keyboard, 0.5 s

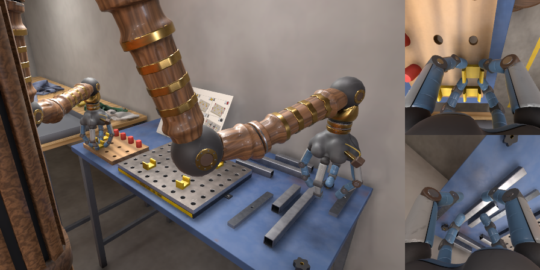R 363 449 666, 0 100 0, -74 0 67, 59, tips 0 -40 179, 39 0 179, 0 40 179, -40 0 179. L -499 564 1192, 0 100 0, 7 0 -100, 44, tips 0 32 178, 31 2 179, -2 -31 178, -32 -2 178. Base. Camera 1454, 0 39 92, 100 -1 0

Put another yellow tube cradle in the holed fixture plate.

L> d8 r52 s4 e4 x15 index 0 -1 0 middle 2 0 0 ring 0 1 0
